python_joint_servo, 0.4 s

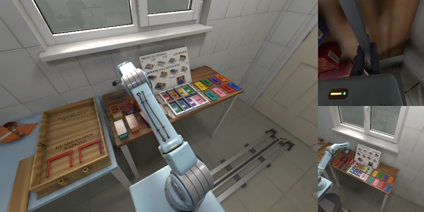R joints -8 59 -16 57 -1 66 62, 766 10 69, 16 1 -99, 99 2 16, 13. Torso joints 472. Base. Camera 11 147 660, 61 -32 -72, -46 -89 0
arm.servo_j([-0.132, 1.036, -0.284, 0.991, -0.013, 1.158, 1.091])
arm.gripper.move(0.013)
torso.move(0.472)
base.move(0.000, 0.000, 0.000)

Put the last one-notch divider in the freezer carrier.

arm.servo_j([-0.024, 0.787, -0.174, 1.374, -0.014, 0.989, 0.868])
arm.gripper.move(0.000)
